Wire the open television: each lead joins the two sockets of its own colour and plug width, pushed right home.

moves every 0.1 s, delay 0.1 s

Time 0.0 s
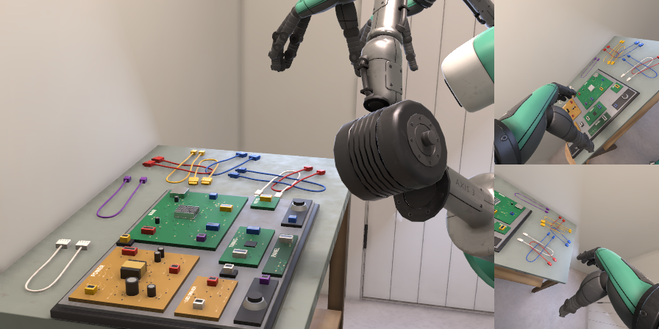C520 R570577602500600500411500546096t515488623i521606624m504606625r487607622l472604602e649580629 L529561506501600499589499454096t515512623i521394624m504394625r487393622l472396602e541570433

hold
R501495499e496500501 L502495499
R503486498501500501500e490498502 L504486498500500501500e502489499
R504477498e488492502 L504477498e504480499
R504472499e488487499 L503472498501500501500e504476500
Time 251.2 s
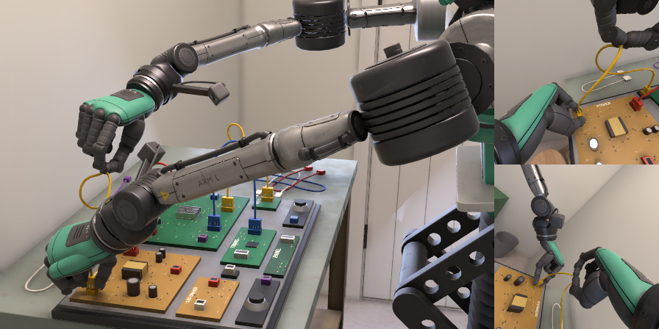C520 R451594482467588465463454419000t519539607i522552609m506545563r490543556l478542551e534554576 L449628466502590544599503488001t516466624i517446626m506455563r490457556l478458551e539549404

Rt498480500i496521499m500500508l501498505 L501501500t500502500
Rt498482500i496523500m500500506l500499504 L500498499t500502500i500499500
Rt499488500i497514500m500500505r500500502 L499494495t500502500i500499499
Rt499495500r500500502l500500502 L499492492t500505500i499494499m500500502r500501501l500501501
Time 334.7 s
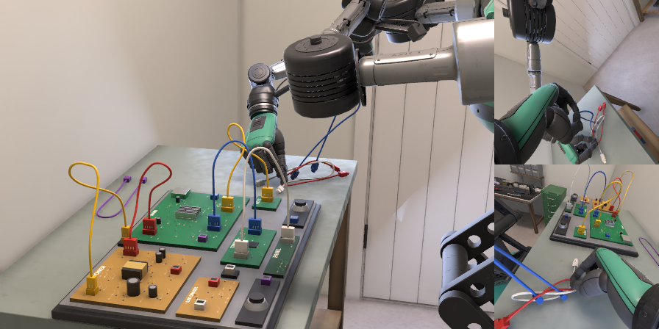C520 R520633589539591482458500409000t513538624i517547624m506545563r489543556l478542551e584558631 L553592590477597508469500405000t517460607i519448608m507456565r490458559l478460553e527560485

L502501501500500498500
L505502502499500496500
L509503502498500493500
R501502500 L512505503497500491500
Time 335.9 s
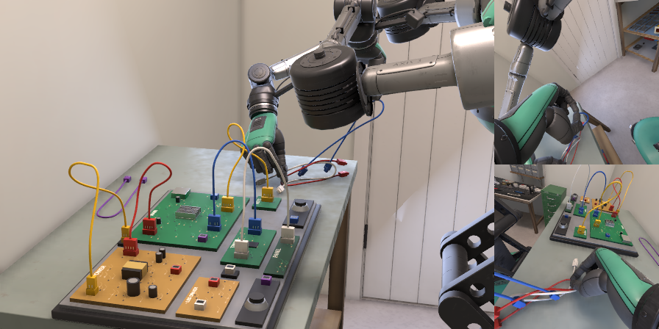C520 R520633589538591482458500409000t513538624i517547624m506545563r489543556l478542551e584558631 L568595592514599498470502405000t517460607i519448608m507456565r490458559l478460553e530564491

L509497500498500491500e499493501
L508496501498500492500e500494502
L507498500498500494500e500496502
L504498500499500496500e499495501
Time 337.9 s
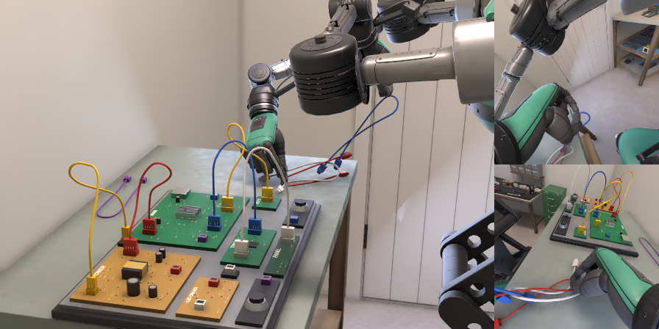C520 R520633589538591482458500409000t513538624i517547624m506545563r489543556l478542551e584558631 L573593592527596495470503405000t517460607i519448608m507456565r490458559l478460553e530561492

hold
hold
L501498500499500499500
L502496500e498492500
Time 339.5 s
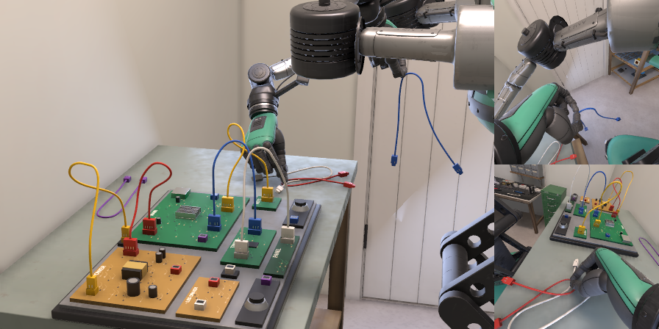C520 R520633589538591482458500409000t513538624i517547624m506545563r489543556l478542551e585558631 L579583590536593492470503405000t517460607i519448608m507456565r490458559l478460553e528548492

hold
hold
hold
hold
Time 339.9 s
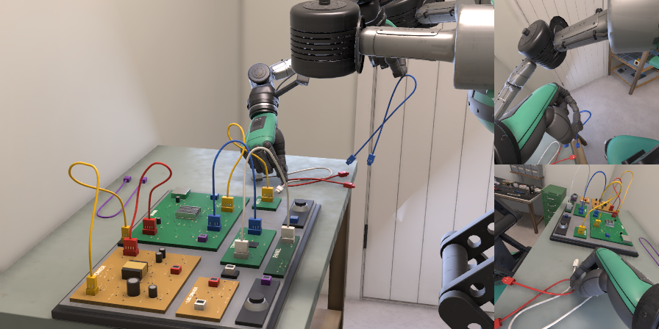C520 R520633589538591482458500409000t513538624i517547624m506545563r489543556l478542551e584558631 L579584590536593492470503405000t517460607i519448608m507456565r490458559l478460553e528548491

hold
hold
hold
hold
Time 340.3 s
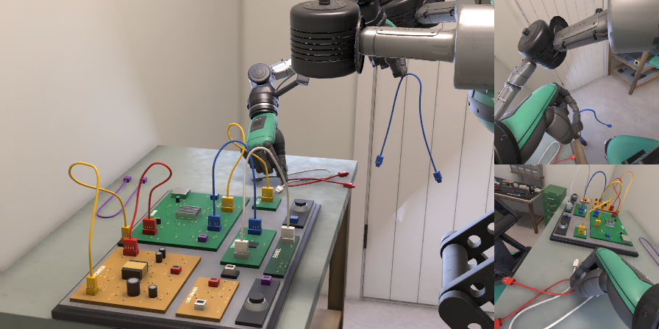C520 R520633589538591482458500409000t513538624i517547624m506545563r489543556l478542551e584558631 L579584590536593492470503405000t517460607i519448608m507456565r490458559l478460553e528548491

hold
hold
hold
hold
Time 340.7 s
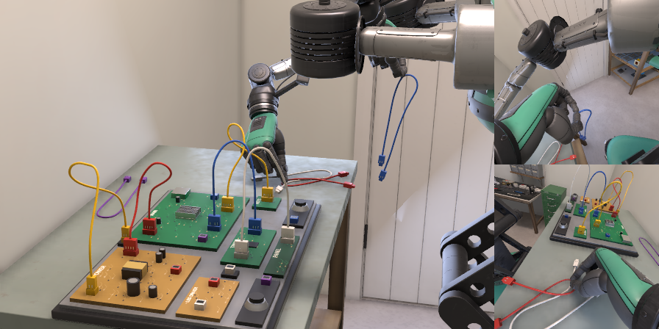C520 R520633589538591482458500409000t513538624i517547624m506545563r489543556l478542551e584558631 L579584590536593492470503405000t517460607i519448608m507456565r490458559l478460553e528548491

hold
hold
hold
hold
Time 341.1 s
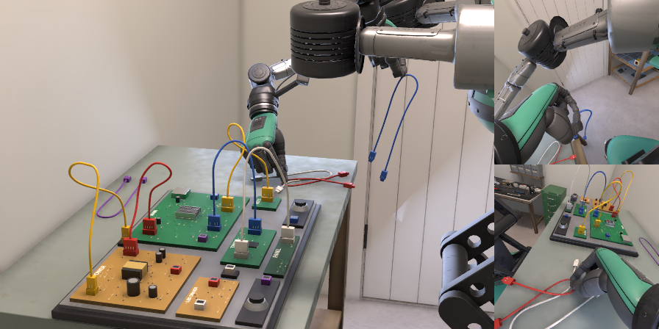C520 R520633589538591482458500409000t513538624i517547624m506545563r489543556l478542551e584558631 L579584590536593492470503405000t517460607i519448608m507456565r490458559l478460553e528548491

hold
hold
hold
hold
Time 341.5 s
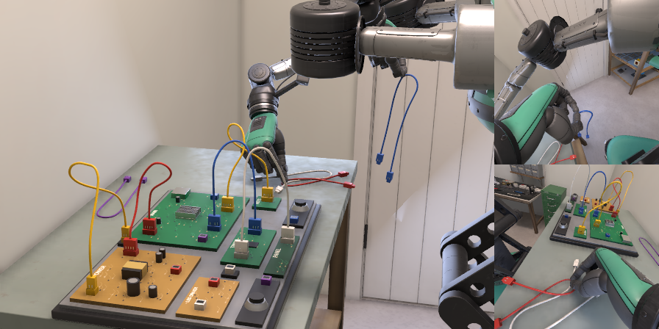C520 R520633589538591482458500409000t513538624i517547624m506545563r489543556l478542551e584558631 L579584590536593492470503405000t517460607i519448608m507456565r490458559l478460553e528548491

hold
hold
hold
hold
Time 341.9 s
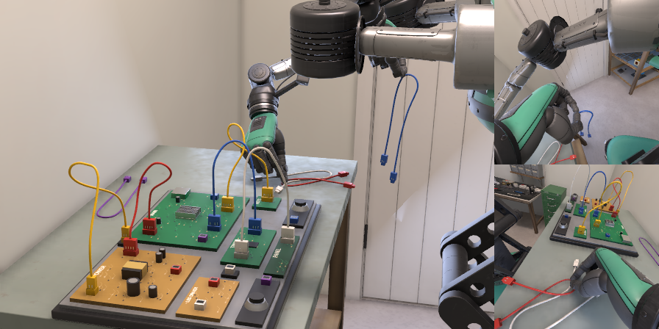C520 R520633589538591482458500409000t513538624i517547624m506545563r489543556l478542551e584558631 L579584590536593492470503405000t517460607i519448608m507456565r490458559l478460553e528548491

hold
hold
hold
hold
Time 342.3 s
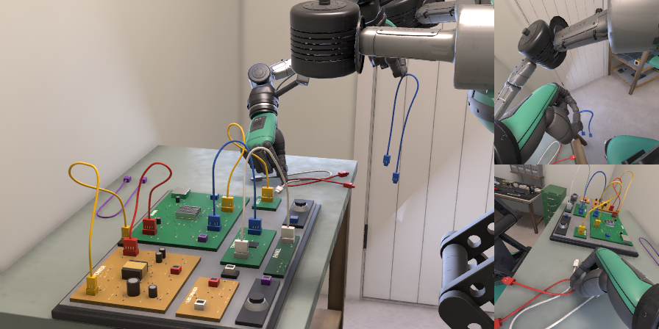C520 R520633589538591482458500409000t513538624i517547624m506545563r489543556l478542551e584558631 L579584590536593492470503405000t517460607i519448608m507456565r490458559l478460553e528548491

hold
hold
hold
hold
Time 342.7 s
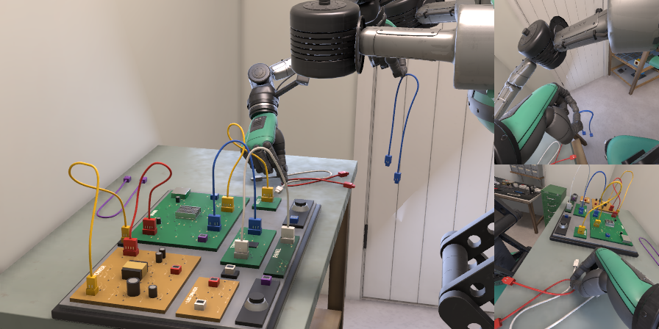C520 R520633589538591482458500409000t513538624i517547624m506545563r489543556l478542551e584558631 L579584590536593492470503405000t517460607i519448608m507456565r490458559l478460553e528548491

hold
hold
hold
L497497497501499500500
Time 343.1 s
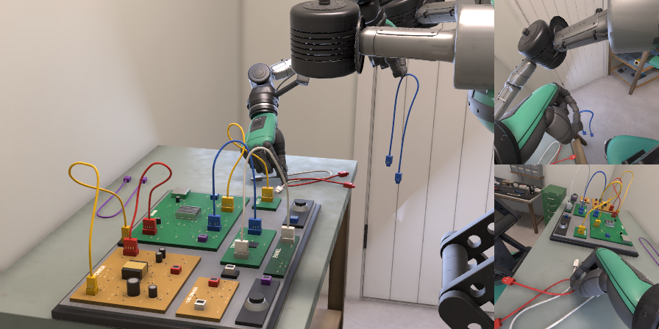C520 R520633589538591482458500409000t513538624i517547624m506545563r489543556l478542551e584558631 L579584590536593492470503405000t517460607i519448608m507456565r490458559l478460553e528548491

R501501500 L493494493502498500500
R500499500 L488489487504496501500
R500498500 L483485482506494501500
R500495500 L480484479506494501500
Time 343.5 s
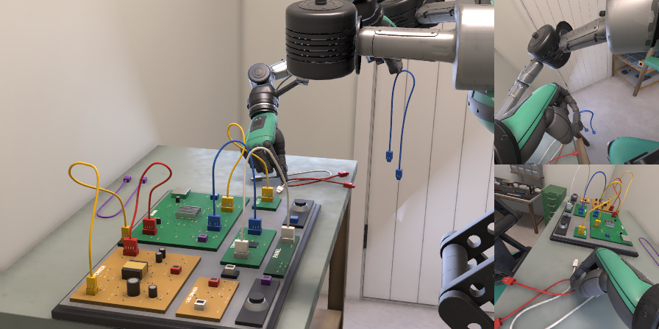C520 R520633589539591482458500409000t512539624i518547624m506545563r489543556l478542551e585558631 L574579586536593499476508403000t517460607i519448608m507456565r490458559l478460553e525547483

R499492500 L479485477506494501500
R498490501 L477487476506494501500e494497461
R497488502 L476490476506494500500
R495485502i502491496 L476492476506494500500
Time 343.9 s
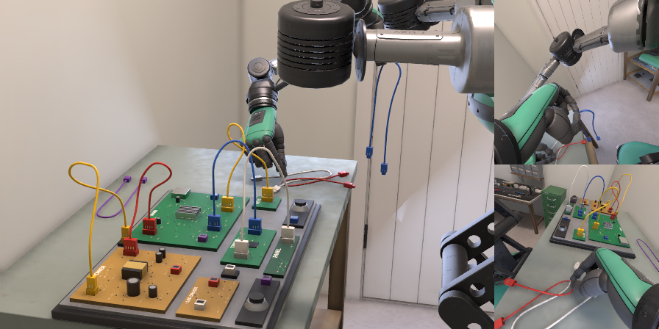C520 R520629589539591482458500409000t512539624i518547624m506545563r489543556l478542551e585556631 L564574576534593511485517403000t517460607i519448608m507456565r490458559l478460553e523547467

R495484503 L476494475506494501500
R495484503 L475495475505494501500
R495485503t503505499i499498499m500501498r500501499l500500499 L475495475505494501500
R496485502t502503499i498499499m500500501r500499501l500499501 L477495476505495501500e506503465
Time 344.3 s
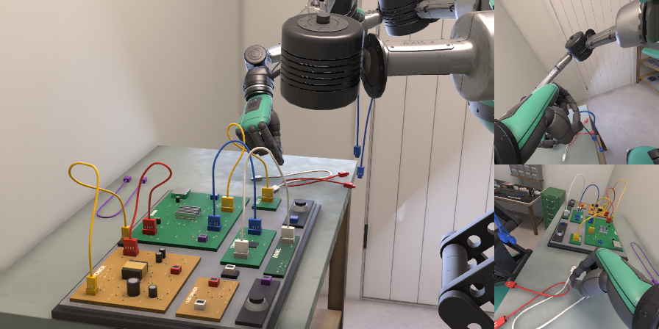C520 R517623591538591482457500409000t513540624i519548625m506545563r489543556l478542550e585554631 L553571566531592522494526404000t517460607i519448608m507456565r490458559l478460553e524550450

R496486502m500499503r500499503l501499503e499493500 L479495479505496501500
R497490501i500498499m500498504r500498504e498493499 L484496484504497500500
R498493501m500499504l501499503 L490497490502498500500
L496499495
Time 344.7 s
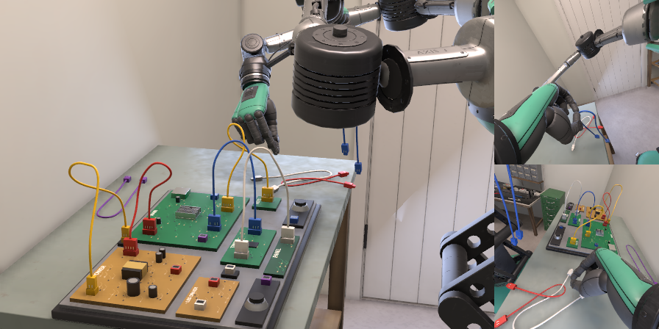C520 R516618591538591482458500409000t513539624i518550625m506544566r490542559l478541553e584552631 L546570559529591529499531405000t517460607i519448608m507456565r490458559l478460553e527551440

R500499501t502503499r500500501 L499500499
Rr500500501
hold
hold
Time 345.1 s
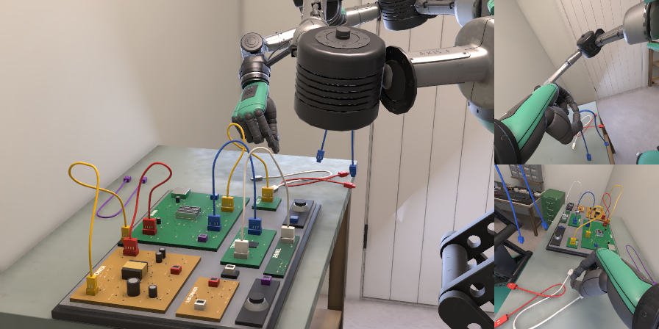C520 R516618591539591482458500409000t513539624i518550625m506544568r490542560l478540554e584552631 L546570559529591529499531405000t517460607i519448608m507456565r490458559l478460553e527551439

hold
hold
L500499500500499500500
hold
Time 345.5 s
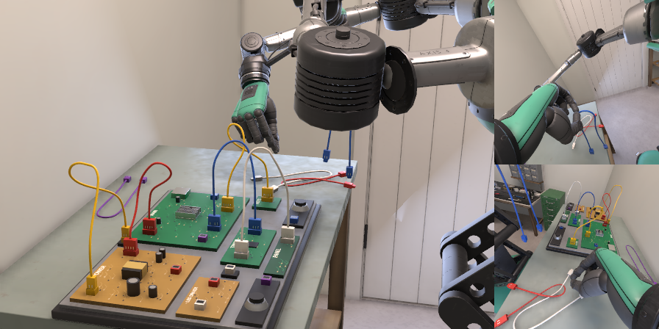C520 R516618591539591482458500409000t513539624i518550625m506544568r490542560l478540554e584552631 L546570559529591529499531405000t517460607i519448608m507456565r490458559l478460553e527551439

hold
Ri500498500
hold
hold
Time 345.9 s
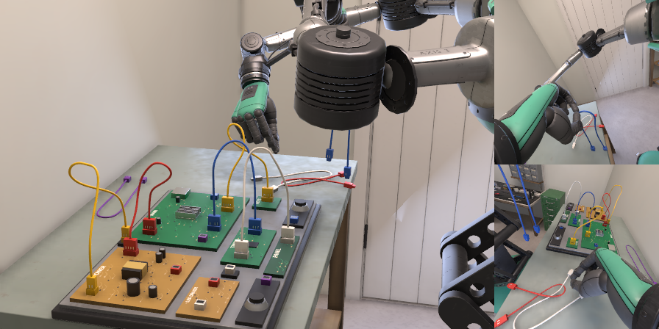C520 R516618591539591482458500409000t513539624i518550625m506544568r490542560l478540554e584552631 L546570559529591529499531405000t517460607i519448608m507456565r490458559l478460553e527551439

hold
Rt502503499
hold
hold
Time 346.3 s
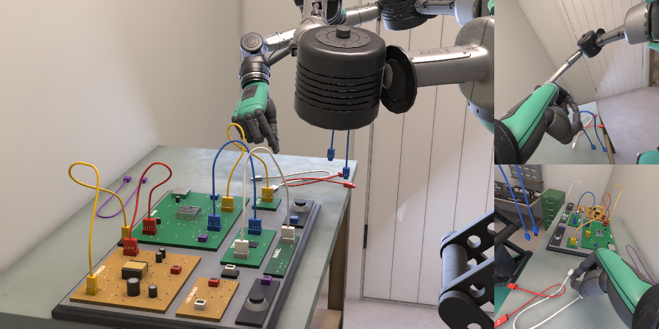C520 R516618591539591482458500409000t513539624i518550625m506544568r490542560l478540554e584552631 L546570559529591529499531405000t517460607i519448608m507456565r490458559l478460553e527551439

hold
hold
hold
hold
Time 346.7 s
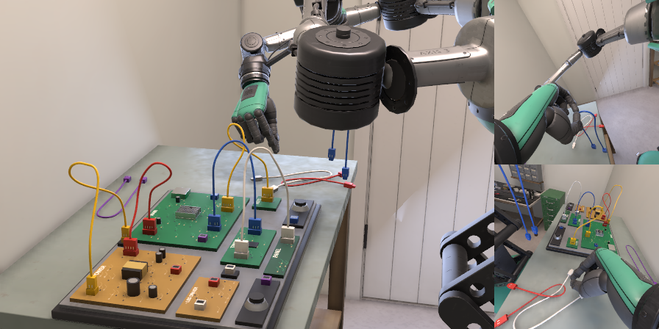C520 R516618591539591482458500409000t513539624i518550625m506544568r490542560l478540554e584552631 L546570559529591529499531405000t517460607i519448608m507456565r490458559l478460553e527551439

R500499497500502500500t502502499i501500500m500500501l501500501 L499500498
R501498493500505500500t501494500i499509501m500500503r500500502l500500502 L497499496501499500500
R502497489500508501500t501483501i498522502m500500505 L494498493501497500500
R503497485500511501500t501479501i498527501m500500506r500500502 L492498490502496501500
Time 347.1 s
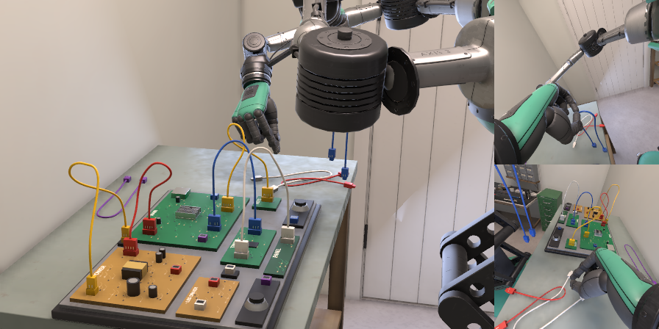C520 R516618589537591480452500412002t514533624i517556627m506544570r490542562l478540556e586551633 L544570557529591531501532405000t517460607i519448608m507456565r490458559l478460553e528551437

R504496480500515501500t501483500i498521499r500500502l500500502 L490498488502494501500
R504496476501518501500t501492499i499510498r500500502 L487497485503493500500
R505495471501522501500r500500502 L484496481503492500500
R506494466501525501500l501500501e517485508 L481497478503491501500
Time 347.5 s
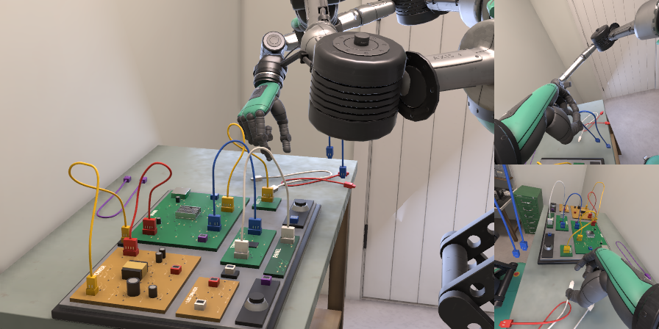C520 R518616578530591472431501428027t515518624i516576626m506544574r490542564l478540558e594549637 L538568551525590537511536407000t517460607i519448608m507456565r490458559l478460553e532551428

R507493462501527501500r500499501e512479505 L480497477503490501500
R507493461501528501500t500500501r500499501e504470500 L479496477504490501500
R506493467500523501500t500501501i499499500l500499501e496467495 L483496481503492501500
R504494474499518501500r500499501e492470493 L487497485502494501500
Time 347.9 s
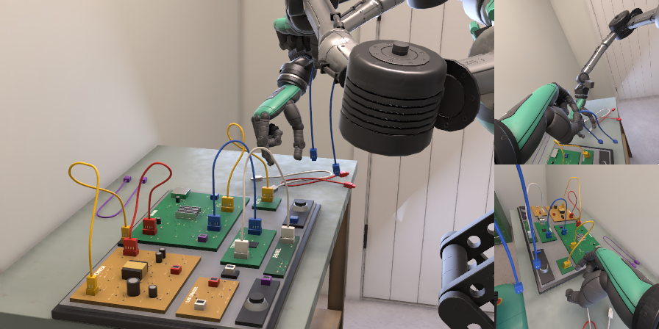C520 R520614563516592465409501459027t515517624i515576625m506544574r490541565l479540559e596537637 L530567542517588545523540411000t517460607i519448608m507456565r490458559l478460553e539551418

R504497479500516500500e490481492 L489499488502494501500
R505497477500516499500 L488498488502494501500
R505496475500517500500 L487498486502494501500
R504496476500517501500 L488498485502494501500
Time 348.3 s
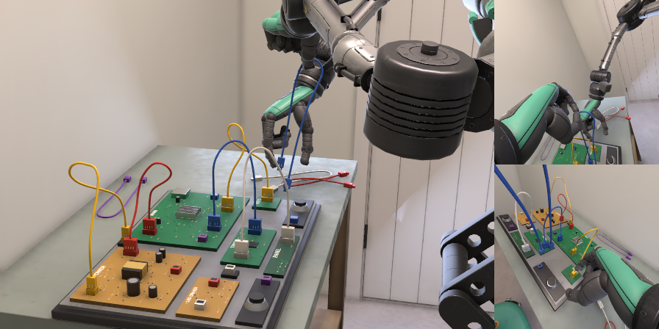C520 R522613553508592463402501481026t515518625i515575625m506544574r490540566l478539559e592533635 L524566537512587548530543415000t517460607i519448608m507456565r490458559l478460553e544550412

R502495480501516501500 L489497487502494501500
R501497485500512500500 L492498491502496500500
R501498490500508500500 L494499494501497500500
R501499494500505500500
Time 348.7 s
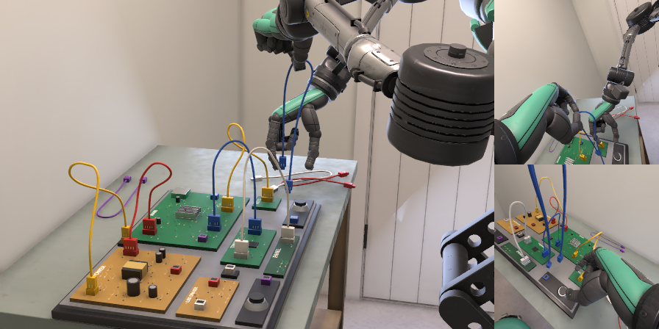C520 R522611546501593463400500499026t515518625i515575625m506544574r490540566l478539559e588538633 L521565533508585551535546418000t517460607i519448608m507456565r490458559l478460553e548550408

L499499499
hold
hold
hold
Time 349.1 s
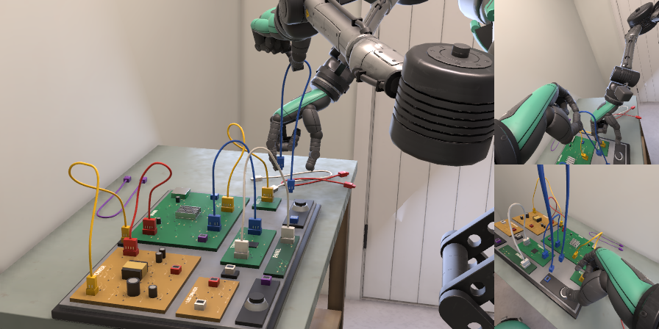C520 R522611545500593463400500501026t515518625i515575625m506544574r490540566l478539559e588538633 L520565532508585551535546418000t517460607i519448608m507456565r490458559l478460553e548550408

hold
R500499500
hold
hold
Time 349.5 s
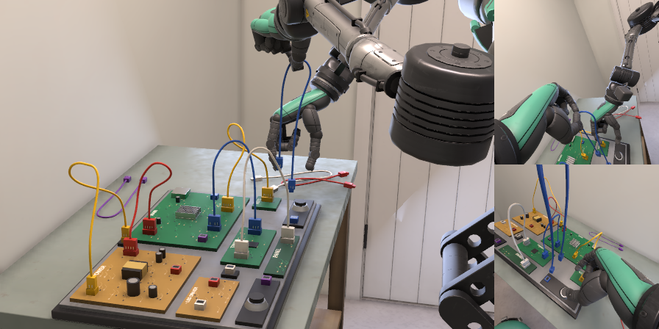C520 R522611545500593463400500501026t515518625i515575625m506544574r490540566l478539559e588538633 L520565532508585551535546418000t517460607i519448608m507456565r490458559l478460553e548550408

hold
hold
R496504483501500501500t500501500i500498500
R492508467501501502500t500505500i500494500e466505478 Lm500500501
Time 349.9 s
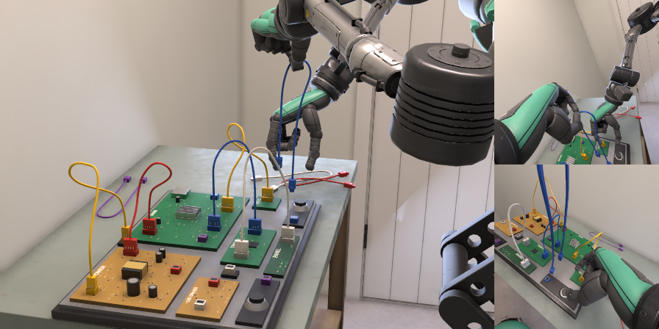C520 R522612543499593463400500501026t515518625i515575625m506544574r490540566l478539559e585539632 L520565533508586551535546418000t517460607i519448608m507456565r490458559l478460553e548550408

R494509464502501502500e466506477
R498506473t500505500i500494500 Lt501496498
R501502486501501501500t500505500i500494500
R502500496t500505500i500494500
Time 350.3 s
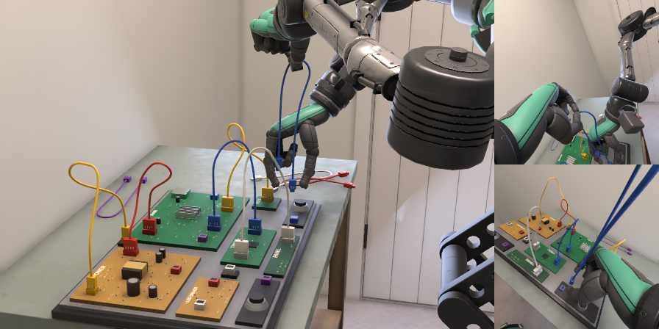C520 R520615531497594465400498502017t515524625i515568626m506544574r490540566l478539559e574541624 L520565532508585551535546418000t517460607i519448608m507456566r490458559l478460553e548551408

Rt500505500i500494500 Lr500501501
Rt500505500i501494500 Ll501500501
Rt500505500i501494500
Rt500505500i501494500
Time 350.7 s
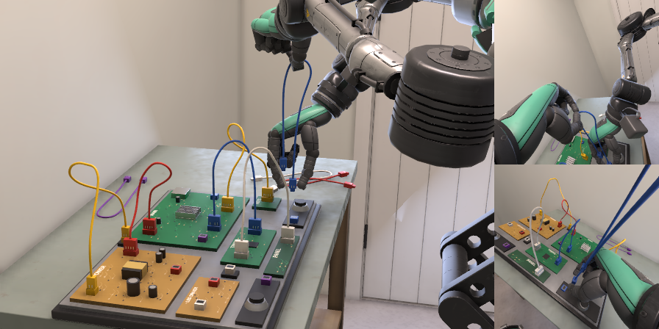C520 R520614531497594465400497503007t515530625i516561626m506544574r490540566l478539559e574542623 L520565532508585551535546418000t517460607i519448608m507456566r490459560l479460554e548551408

Rt500505500i501494500
R500500501500501500500t500506500i501494500 L501500501
R501504501499504500500t500502499i500497499 L502504501m500500501
R503507502499508499500t500506498i500494498m500500499r500500499 L503508502
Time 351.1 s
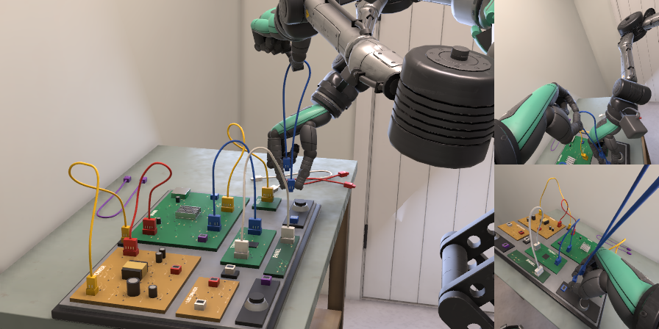C520 R520615532496594465400498505002t515533625i516557626m506544574r490540566l478539559e574542624 L521566533508585551535546418000t517460607i519448608m507456566r490459560l479460554e548551408

R505512502499513499500t501510497i501490496m500500497r500500497l501501498 L503512502
R506514503498516499500t501513496i502488496 L504515503
R506513503498514500500m500500497r500500497l501501497 L504515503
R504508502499510500500t501513496i502487495m500500497r500500497e495506494 L504510503
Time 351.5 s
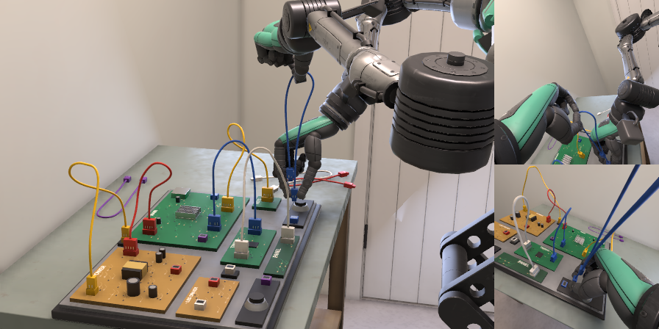C520 R522620533490593464403499525001t515534624i516556626m506544572r490540563l479540557e573549622 L522572534508585551535546418000t517460607i519448608m507456567r490459560l479460554e548553408

R502504501500506500500m500500497l500500498e496501496 L502505501
Rm500500497r500500497l500500498
hold
Ri502488496m500500497r500501497l500501498
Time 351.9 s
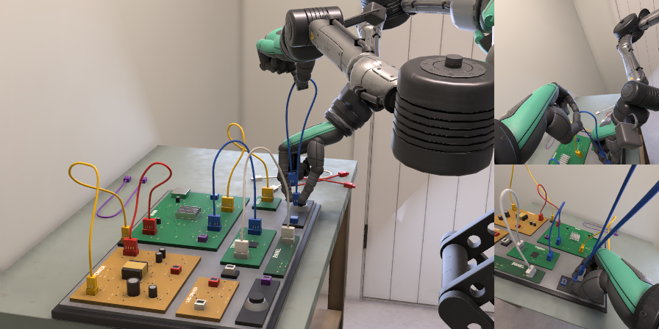C520 R523622533488593465405499530001t515534624i516556626m506544568r490540560l479540555e572550621 L523573534508585551535546418000t517460607i519448608m507456567r490459560l479460554e548553408

R500500499 L500500499
R499501494m500500497r500501497l500501498 L500501495
R499501490 L499502490
R499501488500501501500t502512496m500500497r500501498l500501498 L498502488
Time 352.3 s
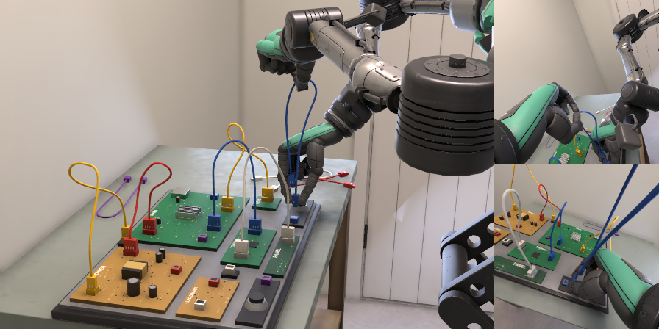C520 R522622531488593465405499530001t515534624i516556626m507544565r490541557l478541552e570550619 L522574532508585551535546418000t517460607i519448608m507456567r490459560l479460554e550553407

R499501488 L498503488
R499504493 L499506493
R500508498m500501499r500502499 L500508498
R500509501 L501507501
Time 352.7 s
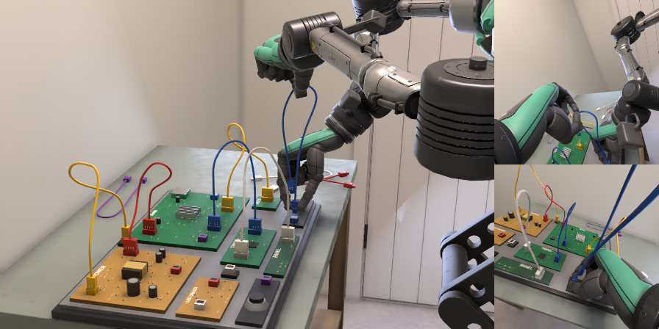C520 R522624528487593465405498531001t515534624i516556626m507544563r490542556l478542551e568553617 L522576529508585551535546418000t517460607i519448608m507456567r490459560l479460554e553553405

R500507501 L500505501
hold
L500501499
R501502500
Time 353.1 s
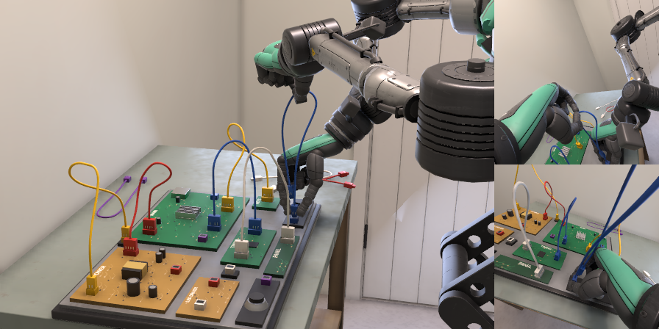C520 R522625528486593465405498531001t516534624i516556626m507545563r490543555l478542551e568554616 L522577529508585551535546418000t517460607i519448608m507456567r490459560l479460554e553553405

hold
Rt501515495i503485494m500500501r499500501
R501504501t502524491i505476489
R502507501t503529488i506471485
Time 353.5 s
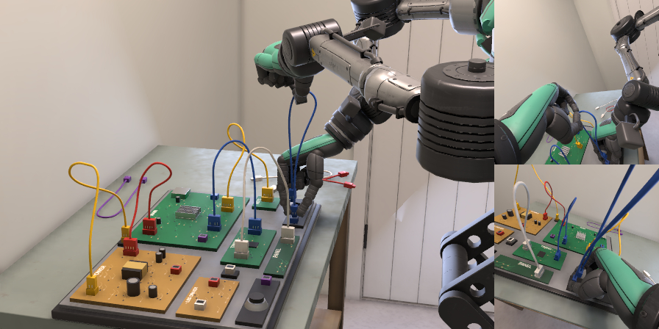C520 R522625528486592465405498531001t516534624i517556626m507545563r490543556l478542551e568554616 L522577529508585551535546418000t517460607i519448608m507456567r490459560l479460554e553553404

R502508502t503530487e499501498
R503509503t502529487m500500499
Ri506471485r500500499
R503508502
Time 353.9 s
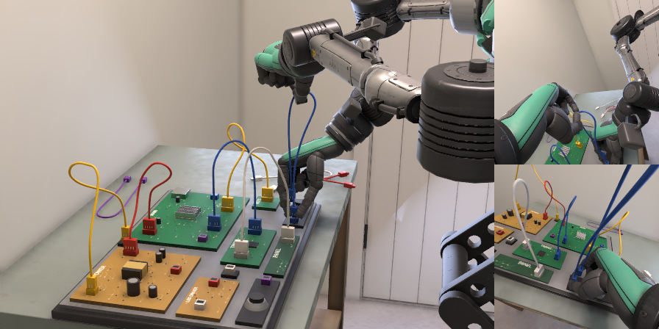C520 R522626528486592464405497531000t517536624i516556626m507545563r489543556l478542551e568554616 L522577529508585551535546418000t517460607i519448608m507456567r490459560l479460554e553553404

hold
hold
R501504501t500514495i503484494
R500502500t499500500i500499500
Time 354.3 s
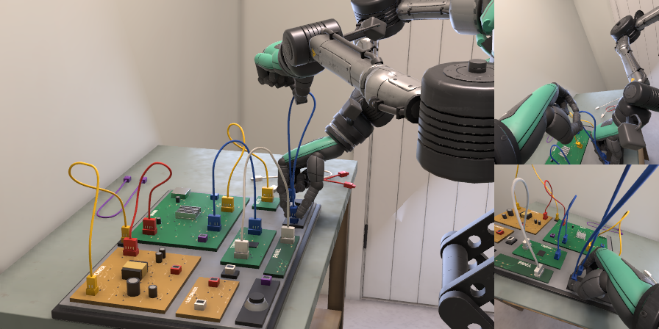C520 R522626528486592464405498531000t518536624i516556626m507545563r490543556l478542551e568554616 L522577529508585551535546418000t517460607i519448608m507456567r490459560l479460554e553553404

R500501500t500499500i500501500
Rt500499500i499501500
R500496502500499499500t500498499i500501499
R500490503500497499500t500498500i500502500
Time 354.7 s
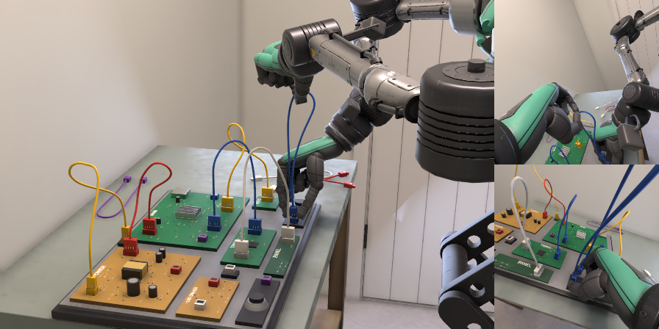C520 R522626528487593465405499531004t518533624i516559626m507545563r490543556l478542551e568553617 L522577529508585551535546418000t517460607i519448608m507456567r490459560l479460554e553553405

R499486504500496499500t499494500i499506499m500499504r500498504l501498502
R500487504500496499500t498495500r500499503l500499503
R500492502500497499500t498498500i499504499m500499508r500498507l501498506
Ri500501500m500500505l500499504
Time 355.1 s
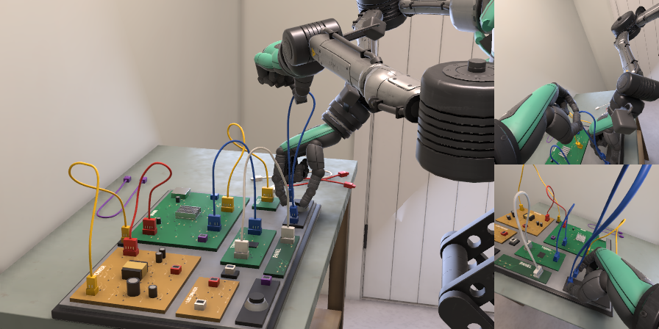C520 R522621530490593464403500526011t516528624i515564625m507544567r490542560l478540554e570550619 L522577529508585551535546418000t517460607i519448608m507456567r490459560l479460554e553553404

Rm499501504r500500504
Rm499500502r500500502l500500502
Rm500500502r500500502
R500499499t499503500i500496500m500499503r500499503l501499503
R497499494t499504500i500495500
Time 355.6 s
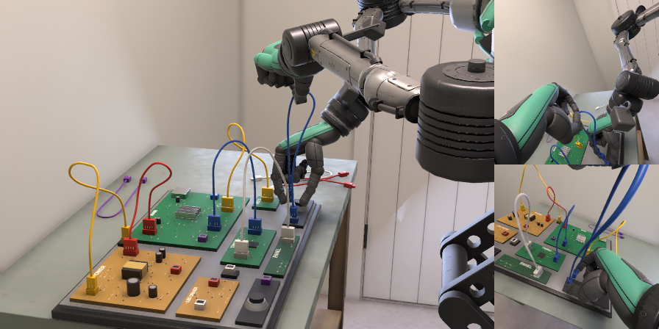C520 R522621530491593464403500525010t516529624i515564625m506544572r490541564l478540558e570550619 L522577529508585551535546418000t517460607i519448608m507456567r490459560l479460554e553553404

R495499491i500495500m500500502e492498491
Rt500503500i500495500m500500501
R499500498t500503500i500495500
Rt500503500i501495500
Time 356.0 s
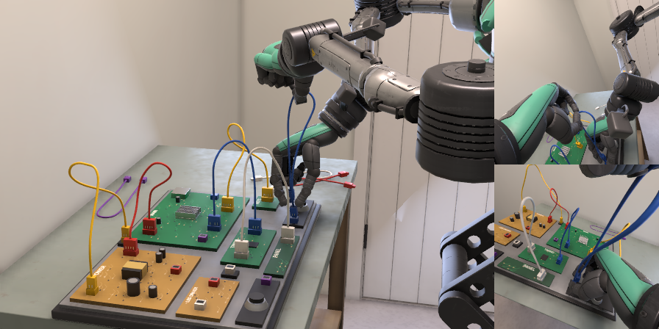C520 R520621527491593464403500525002t515534624i516558626m506544574r490540566l479539560e568549617 L522578529508585551535546418000t517460607i519448608m507456567r490459560l479460554e553553404

R501501501t500503501i501494500
R502505503t500503500i501494499
R503507505t500504500i501494499
R503506507t500505500i501494499
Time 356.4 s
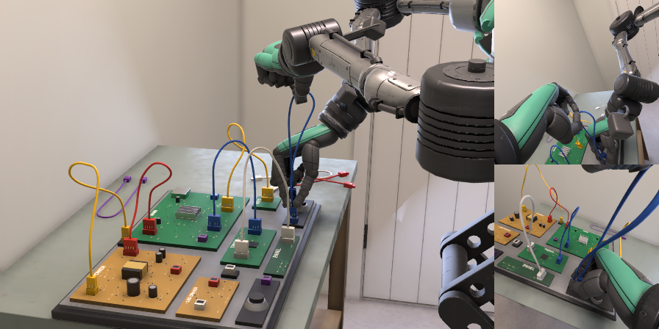C520 R521622528491593464403500525000t516537625i517552626m506544574r490540566l479539560e569550618 L522577529508585551535546418000t517460607i519448608m507456567r490459560l479460554e553553404

R504507507t499505500
R503509505t498506500i500499500
R502513503t497508499
R502518502t497508499
